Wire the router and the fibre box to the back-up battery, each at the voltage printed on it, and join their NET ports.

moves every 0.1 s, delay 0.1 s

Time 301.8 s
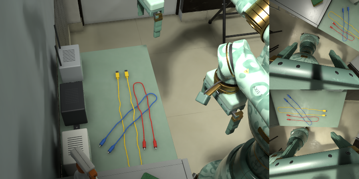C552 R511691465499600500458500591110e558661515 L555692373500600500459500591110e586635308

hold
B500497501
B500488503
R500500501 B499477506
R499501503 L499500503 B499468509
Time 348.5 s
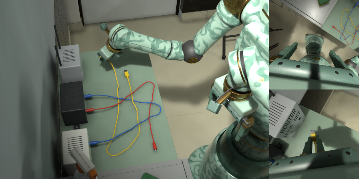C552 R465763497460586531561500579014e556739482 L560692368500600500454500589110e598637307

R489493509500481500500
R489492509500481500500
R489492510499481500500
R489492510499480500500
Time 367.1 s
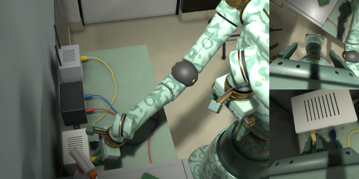C552 R464771381451587491482500598014e543723436 L561692368500600500454500589110e598637307

hold
R492499499
hold
R492499499499500503500
hold
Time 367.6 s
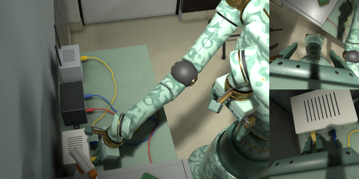C552 R464771381453588492482500598014e542721436 L561692368500600499454500589110e598637307

hold
R496499500
R499499500
R500499500
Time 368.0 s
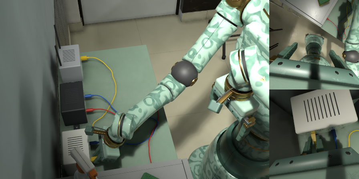C552 R464771381452587491483500598014e543722436 L560692368500600500454500589110e598637307

R501499500
R501499500500500500500
hold
hold
hold
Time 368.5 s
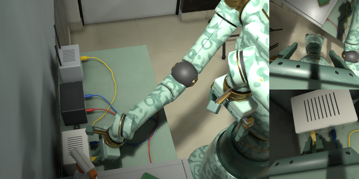C552 R464771381451587491482500598014e543723437 L560692368500600500454500589110e598637307

hold
R501499501500500500512
hold
hold
R501500500
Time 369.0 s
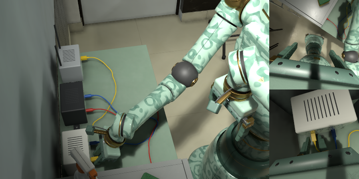C552 R464771381451587491482500598026e543723437 L560692368500600500454500589110e598637307

R502496500
R506489501
R510484501500498500500
R514483501500494500500
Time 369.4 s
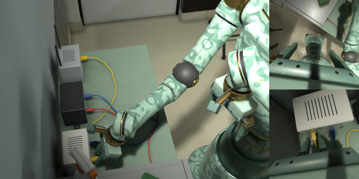C552 R466768381451587491482500598026e544724437 L560692368500600500454500589110e598637307

R516486500500490500500
R518492498500486500500
R520498497500483500500e507512516
R521501497500481500500
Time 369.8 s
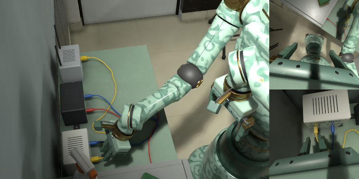C552 R473764381453587483466500594026e549729440 L560692368500600500454500589110e598637307

R521501497500480500500
R522500496499480500500
R522500496499480500500
R522501496500480500500
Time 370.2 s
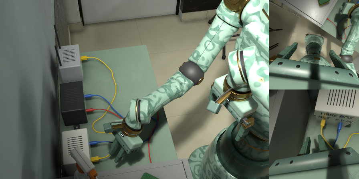C552 R482764379459586470441500581026e552733447 L560692368500600500454500589110e598637307

R521501497500481500500
R522501497500481499500
R522500497500480499500
R522500498500480500500
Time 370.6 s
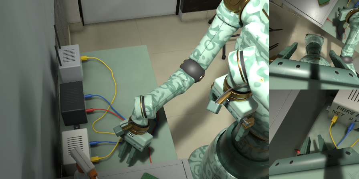C552 R491764377469587461421500561026e553736452 L560692368500600500454500589110e598637307

R522500498499480500500
R523501498499480500500
R523501497500480500500
R523501498500480500500
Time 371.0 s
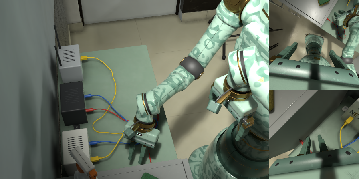C552 R500765376482586453407500536026e553737457 L560692368500600500454500589110e598637307

R523500498500480499500
R523501498500480499500
R522500498500481500500
R522500499500481500500
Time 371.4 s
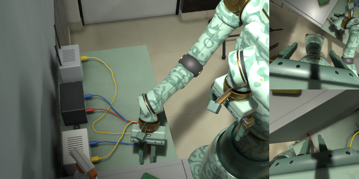C552 R509765375496587450400500508026e553737459 L560692368500600500454500589110e598637307

R520500499500483500500
R515500500500487500500
R510500500500492499500
R504500500500496499500
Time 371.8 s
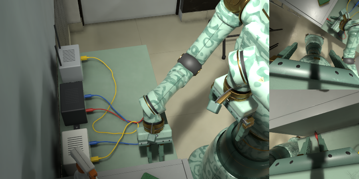C552 R517766375506587451401499486026e552737461 L560692368500600500454500589110e598637307

R501500500
hold
hold
R496511500500499500500
R493522499
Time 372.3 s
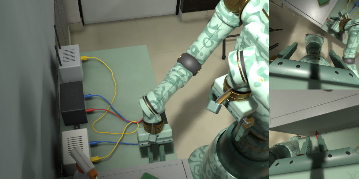C552 R517766375508587451401500484026e551737461 L560692368500600500454500589110e598637307

R493528498500499501500
R497526496499499501500
R500520496
R501513496500500500500
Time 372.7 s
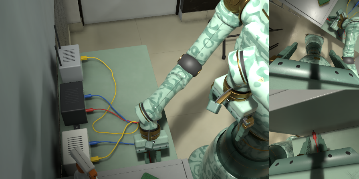C552 R515776374509587451402500482026e552737460 L560692368500600500454500589110e598637307

R501507496
R501504497
hold
hold
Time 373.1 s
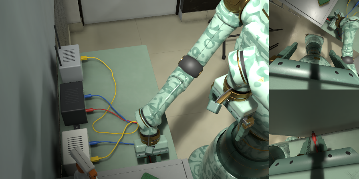C552 R515780372509587451402500482025e553737458 L560692368500600500454500589110e598637307

hold
R500501500500500500474
hold
hold
hold
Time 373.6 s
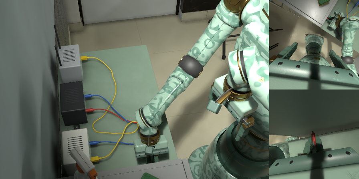C552 R515780372509586451402500482011e552737458 L560692368500600500454500589110e598637307

R501497502
R500491505
R496484511500502500500
R492481519500504500500e500502514
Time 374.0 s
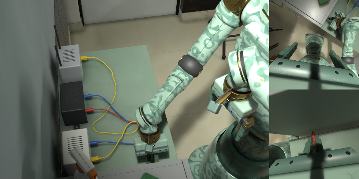C552 R515778373509587451402500482011e552737459 L560692368500600500454500589110e598637307

R487483528500508500500
R481487536500513499500
R477491542500516499500
R475493545500518500500
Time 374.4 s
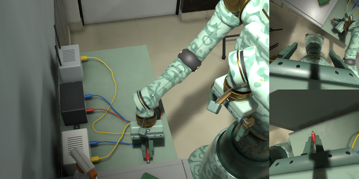C552 R508771386502586450400500497011e552738467 L560692368500600500454500589110e598637307

R474493546501519500500e506501530
R474493547501519500500e507500528
R475493546500518500500e506499527
R474494547500518500500e505498527
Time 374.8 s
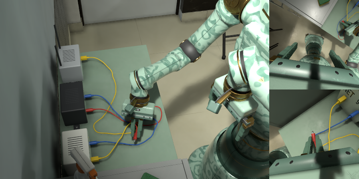C552 R498768405488586451403500523011e554738480 L560692368500600500454500589110e598637307

R474494547500519500500e504496525
R474493547501519500500e504495523
R475493547501519500500e504495521
R475493547501518500500e503495519
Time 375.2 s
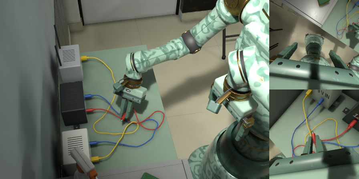C552 R487765425476586456412500548011e556737491 L560692368500600500454500589110e598637307

R474493548500518500500e502495518
R475493548500519500500e501495517
R475493548500519500500e500494515
R475493548501519500500e499494513
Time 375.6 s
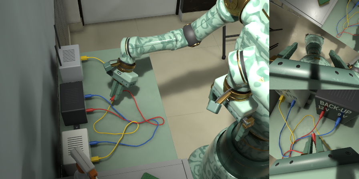C552 R477762444465586463428501569011e557735499 L560692368500600500454500589110e598637307

R475493548501519500500e498493511
R476493547501518500500e497494509
R475493548501518500500
R475493548501519500500
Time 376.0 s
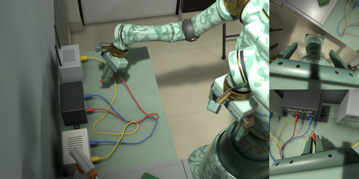C552 R467760465457587474449501586011e557732503 L560692368500600500454500589110e598637307

R476492548500519501500
R477493546500518501500
R480493540501515500500
R485495531501512500500e491495500
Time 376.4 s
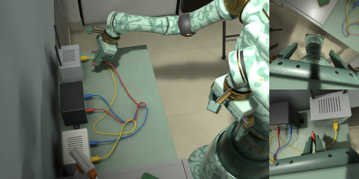C552 R457757484452586486473501596011e553728507 L560692368500600500454500589110e598637307

R491497521501508500500
R496498509
hold
hold
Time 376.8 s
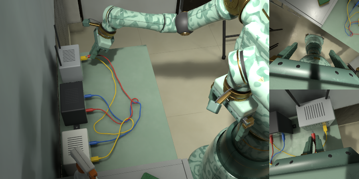C552 R454755492451587491482500598011e551727507 L560692368500600500454500589110e598637307

hold
hold
R501500500
hold
R501500499
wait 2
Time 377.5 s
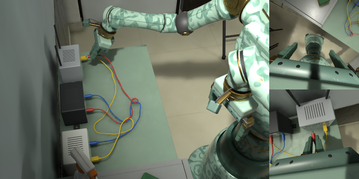C552 R454756491451587491482500598011e551727507 L560692368500600500454500589110e598637307

hold
R500509498
R499519495
R498528493
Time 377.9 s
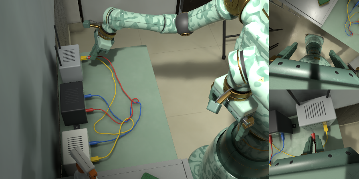C552 R454758491451587491482500598011e551727507 L560692368500600500454500589110e598637307

R498529493500501501500
R497524494
R496516496
R495507497
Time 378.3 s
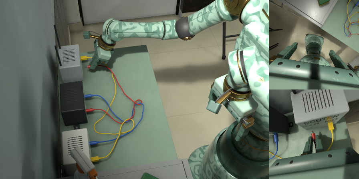C552 R452769488450586491483500599011e552729503 L560692368500600500454500589110e598637307

R495503498
R495500499
R495500499
R495499499
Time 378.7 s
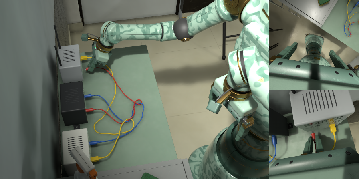C552 R450771487450586491483500599011e550729501 L560692368500600500454500589110e598637307

R495499499
R496499499
R495499499
R494499499
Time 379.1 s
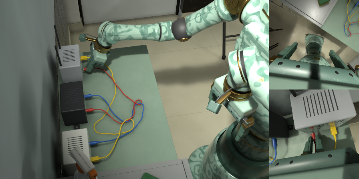C552 R448771487451587491483500599011e548728500 L560692368500600500454500589110e598637307

R493499499
hold
R495500499
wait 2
R492500499499500503500
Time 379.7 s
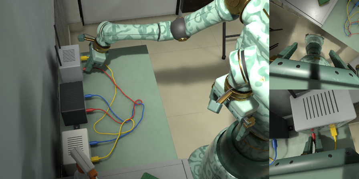C552 R447770487451587492483500598011e546728500 L560692368500600500454500589110e598637307

R490500498499500505500
R490500498
R491500498
R493500499499500500500
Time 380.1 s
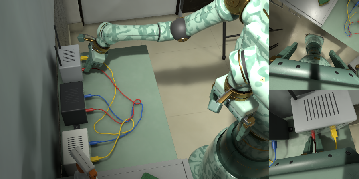C552 R446771487449586491483500598011e546728499 L560692368500600500454500589110e598637307

R493499499500500499500
R493499499500500499500
R492499499500500500500
R492499499500500500500
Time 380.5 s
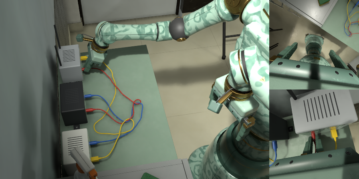C552 R446771487452587491482500598011e545727499 L561692368500600500454500589110e598637307

hold
R492499499499500503500
hold
R492499499499501504500
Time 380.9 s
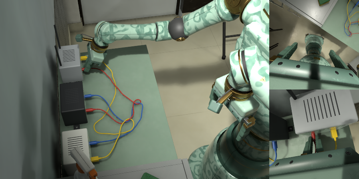C552 R446771487453588491482500598011e544727499 L561692368500600500454500589110e598637307

hold
hold
R495499499
R498500500
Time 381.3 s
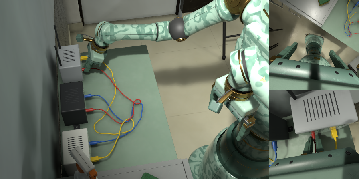C552 R446771487452587491483500598011e544727499 L561692368500600500454500589110e598637307

R500500500
R501500500500500501500
hold
hold
hold
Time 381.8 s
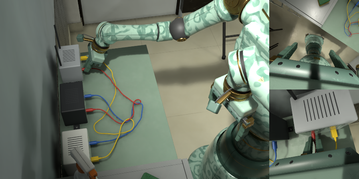C552 R446771487451587491483500598011e546728499 L560692368500600500454500589110e598637307

hold
R502499500
R502500501
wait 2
R502499501500500500512
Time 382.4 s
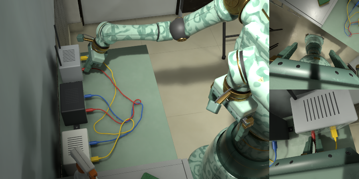C552 R446771487451586491483500598011e546728500 L560692368500600500454500589110e598637307

hold
hold
hold
R502496500
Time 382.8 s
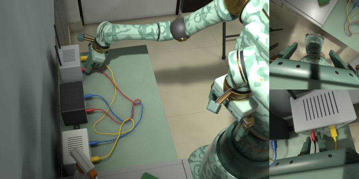C552 R447771487450586491483500598023e546728500 L560692368500600500454500589110e598637307

R506489501
R512480503
R519474504
R526469505
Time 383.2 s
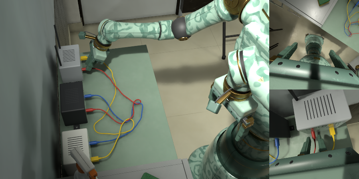C552 R449767487450586491483500599023e548728502 L560692368500600500454500589110e598637307

R533467507e522503517
R537466508e524502517
R539467507
R534471506
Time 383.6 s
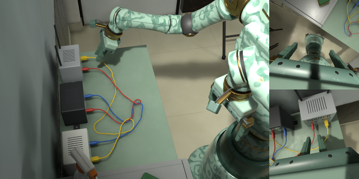C552 R462753490450586491483500598023e557729509 L560692368500600500454500589110e598637307

R528477505
R518485504
R508493502
hold
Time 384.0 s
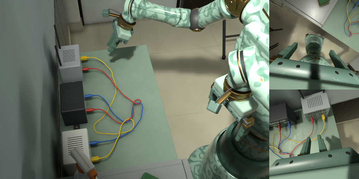C552 R473744492450586491483500598023e564728515 L560692368500600500454500589110e598637307

hold
hold
hold
R500499500
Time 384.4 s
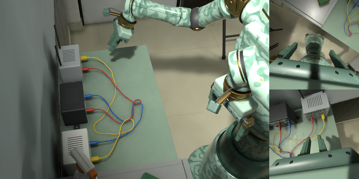C552 R474743492450586491483500598023e564728515 L560692368500600500454500589110e598637307

hold
hold
hold
hold
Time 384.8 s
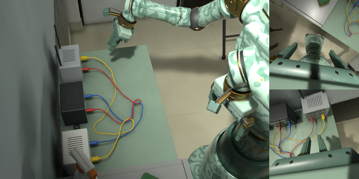C552 R474743492450586491483500598023e564728515 L560692368500600500454500589110e598637307

hold
hold
hold
hold
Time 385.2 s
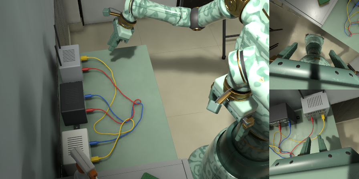C552 R474743492450586491483500598023e564728515 L560692368500600500454500589110e598637307

done
